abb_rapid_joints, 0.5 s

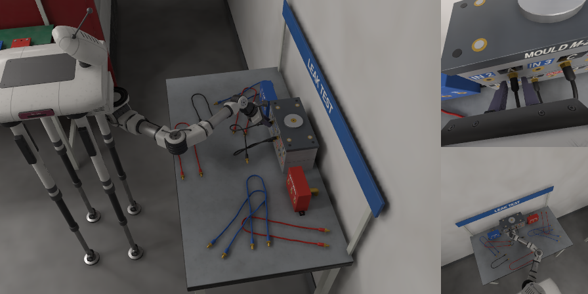R joints 50 94 -88 86 -115 59 44, 960 -71 125, 68 -1 -73, -1 -100 1, 29. Torso joints 630. Base. Camera 518 -1439 1621, 9 64 -76, 99 -16 -2
MoveAbsJ [50.0,93.5,-88.2,86.1,-115.2,59.0,44.1], vmax, fine, tool0;
g_MoveTo 29.0;
Set_torso [630.0];
Set_base [0.0,0.0,0.0];

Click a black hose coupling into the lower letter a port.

MoveAbsJ [54.0,99.0,-85.3,95.3,-115.8,68.6,57.3], vmax, fine, tool0;
Set_base [0.2,0.0,0.0];
